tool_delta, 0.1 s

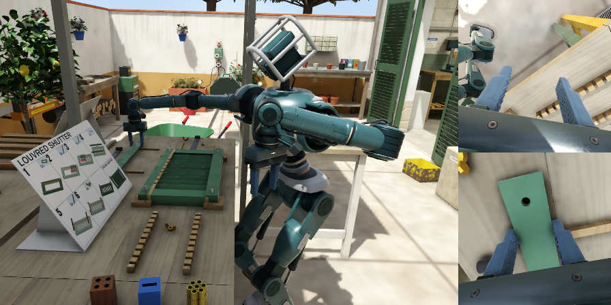R -468 546 1612, 0 100 0, 100 0 -3, 44. L 104 383 794, 0 100 0, -80 0 -61, 58. Base. Camera 569, 1 34 94, 100 -3 0

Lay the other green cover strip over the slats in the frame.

R500500500500500500490 B500500500
